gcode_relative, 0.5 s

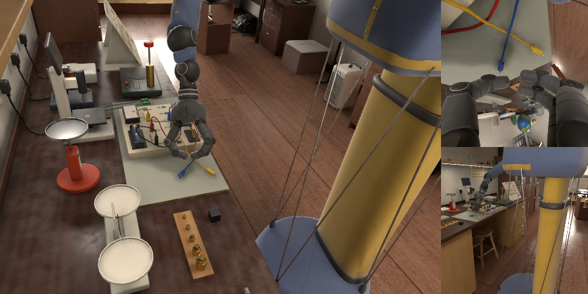R 594 -9 830, 4 58 -81, -88 40 25, 16, tips 0 -20 159, 15 19 160, -15 17 159. Base. Camera 734 730 1431, -24 -77 -59, -97 24 9

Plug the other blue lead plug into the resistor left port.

G91 G1 X16.1 Y-3.9 Z2.5 A1.1 B-0.3 C-5.4 S15.5
